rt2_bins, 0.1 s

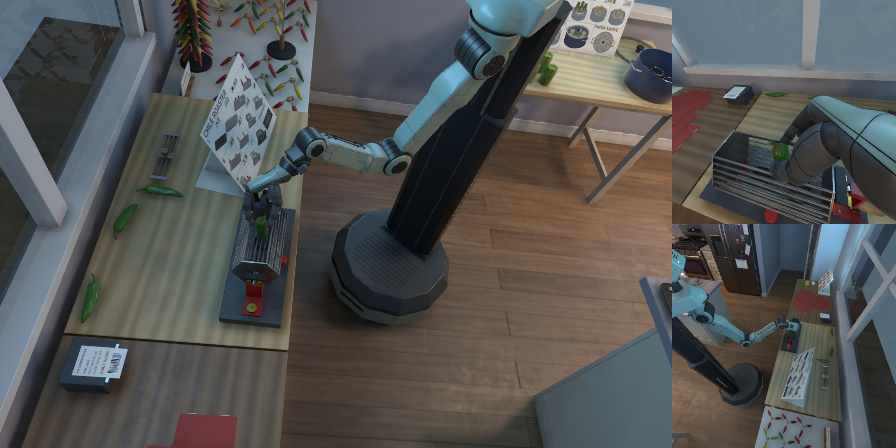R 719 -188 214, 45 43 -78, 62 -78 -7, 19, tips 19 29 149, 20 80 151, 8 54 76, -14 52 67. Base. Camera 1278 371 1352, -51 -29 -81, -66 74 15

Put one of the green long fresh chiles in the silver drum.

0 128 128 128 128 128 128 197 128 125 128 128 131 128 128 128 131 128 127 130 128 128 128
